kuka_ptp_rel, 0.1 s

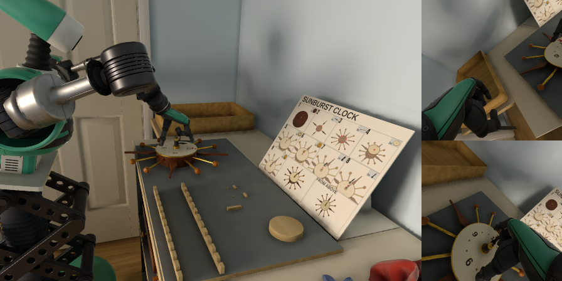R joints 130 29 -113 119 66 -64 89, 491 3 86, 0 2 -100, 98 17 1, 72, tips 15 -12 123, 15 106 124, 7 44 74, -10 40 66, -21 39 60. L joints 135 95 -100 138 78 -80 45, 427 298 167, -1 1 -100, -100 -1 1, 13, tips 18 -27 107, 17 -67 108, 6 -44 74, -10 -40 66, -22 -39 59. Torso joints 163. Base. Camera 291 -984 457, 30 89 -34, 95 -30 3

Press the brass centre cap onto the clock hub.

R: PTP_REL {A1 0.94, A2 0.59, A3 0.77, A4 0.07, A5 1.57, A6 -0.47, A7 -1.14}
L: GRIP(13.4)
